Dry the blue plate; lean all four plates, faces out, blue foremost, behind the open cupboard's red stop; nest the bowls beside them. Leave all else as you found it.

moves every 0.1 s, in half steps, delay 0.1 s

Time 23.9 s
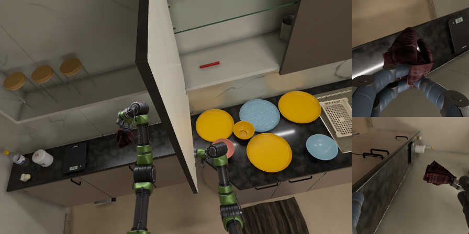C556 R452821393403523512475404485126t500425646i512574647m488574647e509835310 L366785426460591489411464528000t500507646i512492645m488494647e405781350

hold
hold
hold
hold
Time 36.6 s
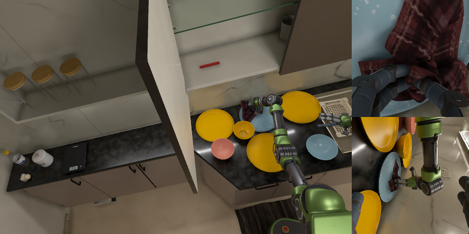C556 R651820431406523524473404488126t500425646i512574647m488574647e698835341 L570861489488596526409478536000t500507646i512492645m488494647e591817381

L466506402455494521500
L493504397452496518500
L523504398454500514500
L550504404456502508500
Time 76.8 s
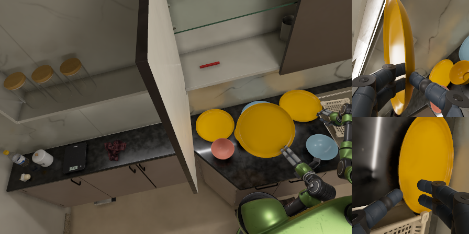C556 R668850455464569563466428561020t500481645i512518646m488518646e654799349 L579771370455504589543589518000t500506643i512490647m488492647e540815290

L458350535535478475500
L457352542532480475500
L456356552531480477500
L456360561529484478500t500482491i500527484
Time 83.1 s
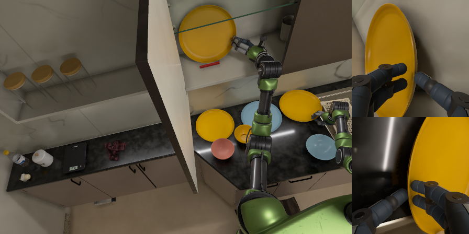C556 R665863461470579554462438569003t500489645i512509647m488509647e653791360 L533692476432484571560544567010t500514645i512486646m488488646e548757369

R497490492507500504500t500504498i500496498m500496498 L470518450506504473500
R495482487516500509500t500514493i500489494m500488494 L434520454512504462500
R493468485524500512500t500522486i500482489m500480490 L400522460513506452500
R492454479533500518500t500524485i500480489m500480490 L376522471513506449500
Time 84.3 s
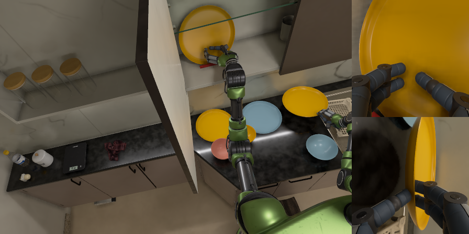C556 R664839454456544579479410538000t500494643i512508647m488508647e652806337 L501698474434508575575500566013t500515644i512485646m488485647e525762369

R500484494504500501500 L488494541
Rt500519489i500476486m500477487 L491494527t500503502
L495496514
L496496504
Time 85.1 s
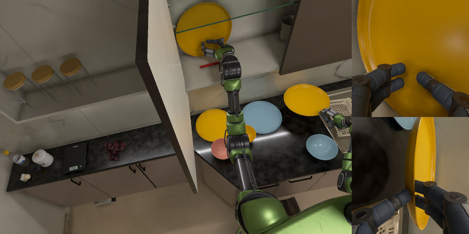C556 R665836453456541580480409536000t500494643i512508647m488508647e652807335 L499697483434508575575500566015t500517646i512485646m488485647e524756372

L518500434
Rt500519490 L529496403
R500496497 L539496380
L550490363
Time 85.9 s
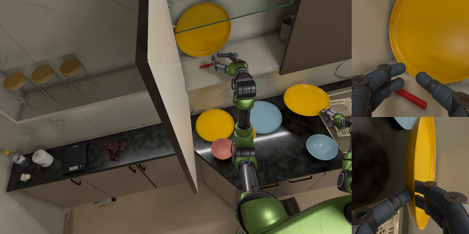C556 R665836453456541580480409536000t500494643i512508647m488508647e653807335 L511696453435508575576501565014t500516645i512485646m488485647e532770365

L593468359
L589468369
L578470383
L558478409
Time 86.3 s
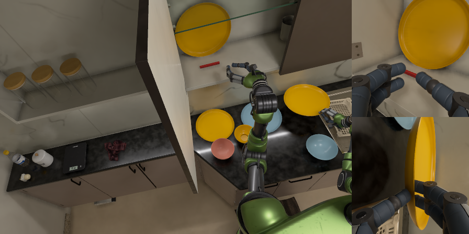C556 R665836453456541580480409536000t500493643i512508647m488508647e653807335 L525691431435507575576501565014t500516645i512485646m488485647e545771362

L541484434
L520490461
L508494480
Ri500475485
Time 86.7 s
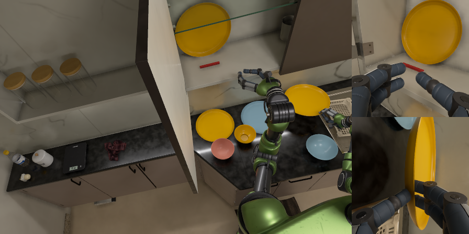C556 R665836453456541580480409536000t500493643i512508647m488508647e652807335 L534688419434508575575500566014t500516645i512485646m488485647e555769360

hold
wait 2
Rt500517492m500476486
L498498496
hold
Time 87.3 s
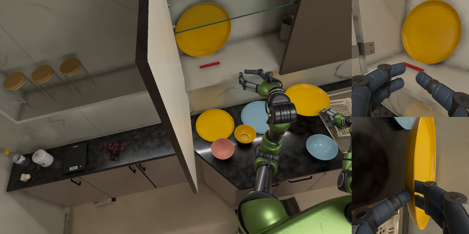C556 R665836453456541580480409536000t500493643i512508647m488508647e652807335 L534688419434508575575501566014t500516645i512485646m488485647e556769360

hold
R488488492506496500500 L492512500497502503500t500503500i500497500m500497500
R478476485508490497500 L483530503492506509500
R458454471514484494500 L468562508482510519500
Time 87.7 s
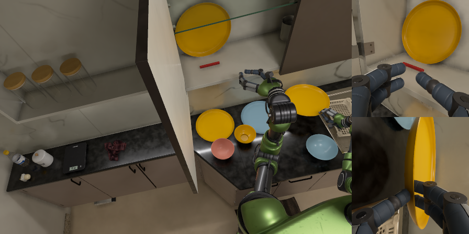C556 R665835453455541580480409535000t500493643i512508647m488508647e652807335 L534688419434508575575501566015t500517645i512485646m488484647e556769360

R442434459520476491500 L451590511475514529500m500499500
R424416444525470488500 L435618516467520538500
R413406434528464488500 L424636519463524542500
R406400425529462487500 L420646520462526543500
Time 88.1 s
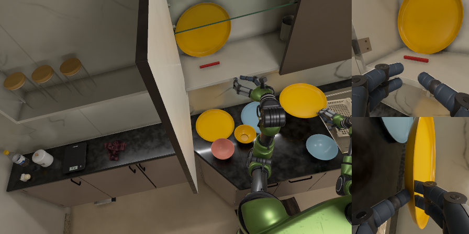C556 R659829449450537578474407527000t500493643i512507647m488508647e649810330 L530698421438508578578515561020t500519645i512482646m488482647e546778357

R406398422531462485500 L419648522460526542500
R407398418531462485500 L417650523459528541500
R407396418532462486500 L417648526460530539500
R405398418532460486500 L417648529460532539500
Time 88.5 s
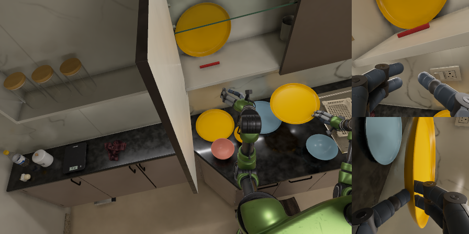C556 R642811435436530571461408503000t500493643i512507647m488508647e645813321 L516725425448512584577549540020t500519645i512482646m488482647e530791347

R406398419532460486500 L420648532461534538500
R405398420532460486500 L423648535463534533500
R405396423532462486500 L425650536464536532500
R403396428532462486500t500517493i500476485m500475485 L427650536465538531500
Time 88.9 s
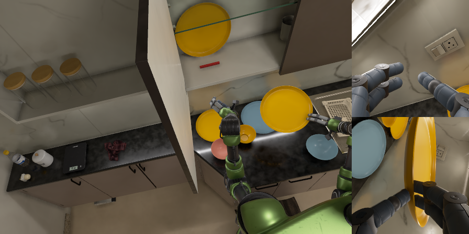C556 R628796424425525562456412482000t500493643i512507646m488508647e642814316 L505746430459520589570569517020t500519645i512482646m488482647e519799337

R403394430534460485500 L432652534468542531500
R401394436534460485500 L436654530470544529500
R398390442535462486500 L443656526470546529500
R395388450535464486500 L452658515472548529500
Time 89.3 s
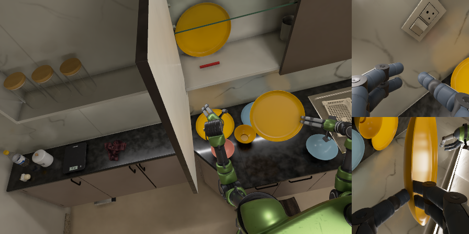C556 R611778411415522547455423454000t500493644i512506646m488508647e640814318 L492774437476533591555582485020t500519645i512482646m488482647e513803331

R394386460535468486500 L461660507472550529500
R395384472536472488500 L470658494475554529500
R395382483535478489500i500479487 L480656486475556529500
R398378494534488491500 L488652478478558529500
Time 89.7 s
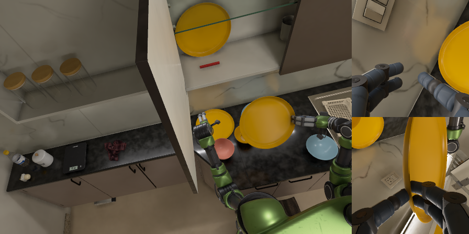C556 R595762404409522536459436435000t500492644i512505645m488508647e637811329 L486797440492543590537585463020t500519645i512482646m488482647e510804327

R401376505532496495500 L494648472478558529500
R407372514528506499500 L496642466478558529500
R413370522527512504500 L498638465478556529500
R419366528524520506500t500519491i500481489m500474484 L495630465481554526500
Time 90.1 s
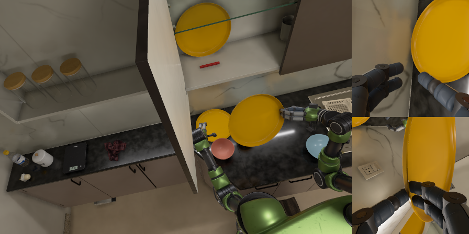C556 R577740404408521534460454421000t500492644i512504645m488508647e626802346 L484825436515556582504582443020t500519645i512482646m488482647e509805325

R423364529524524509500 L493618466481550523500
R427360527522530512500 L494592472485540519500
R430358524520532514500 L495564479489528514500
R434356517519534515500 L498536487495516509500
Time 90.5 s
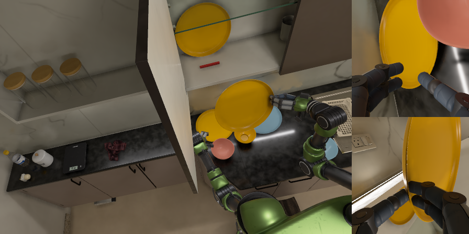C556 R564719410413513547452463421000t500492644i512504645m488508647e609790357 L483845431529566569477575438020t500519645i512482646m488482647e508805325

R437356512519534515500
R442366503517532514500 L501504496
R448380497514528511500
R460406493512522508500i500482490
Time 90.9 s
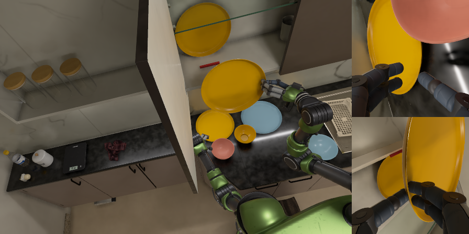C556 R553696413422501563440467427000t500492644i512504644m488508647e589775360 L482850429531569565470572438020t500519645i512482646m488482647e507804325

R472432492509516505500
R487462493
R496480496
R503492497
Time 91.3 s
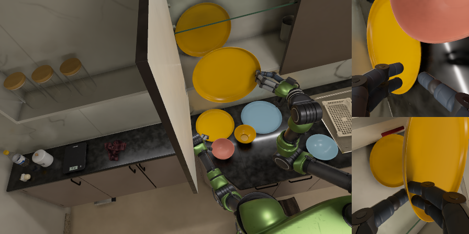C556 R547683413429496571434469432000t500491645i512504644m488508647e578765358 L482850429531569565470572438020t500519645i512482646m488482647e508804325

Ri500483491m500473483
hold
hold
hold
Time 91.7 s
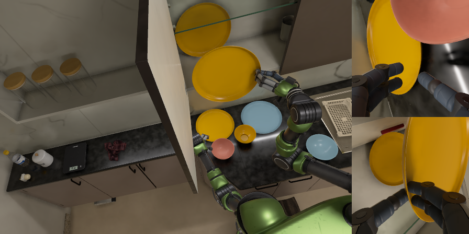C556 R547682413430495571433469432000t500491645i512503644m488508647e577765357 L483850429531569565470572438020t500519645i512482646m488482647e508804325

hold
R507498496 L506496500
R508500497
Rt500520490i500484492
hold
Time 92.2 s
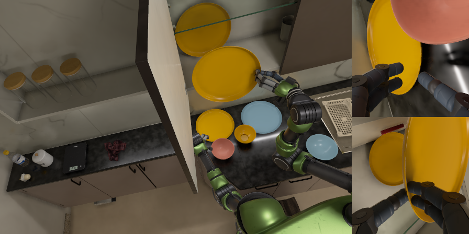C556 R547682413430495571433469432000t500491645i512503645m488508647e577765357 L483850429531569565470572438020t500519645i512482646m488482647e508804325

hold
hold
R500492508 L504504501497500500500
R498488523 L506512506496500502500
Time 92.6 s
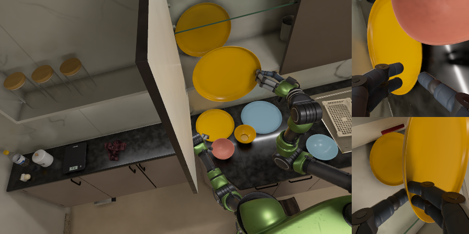C556 R547683413430495571433469432000t500491645i512503645m488508647e578765357 L483850429531569565470572438020t500519645i512482646m488482647e508804325

R491480550 L510524512490500504500
R488478574 L513536518487500507500
R481476601 L518542522485500507500
R478480619 L518544522485500507500
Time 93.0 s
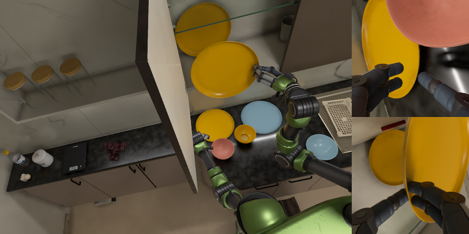C556 R545680419430495571433469432000t500491645i512503645m488508647e579763361 L484854431530572562469569435020t500519645i512482646m488482647e508803328

R475486631 L515538517487500507500
R474490632i500485492m500473482 L510528512492500506500
R474494627 L506514506
R476496618
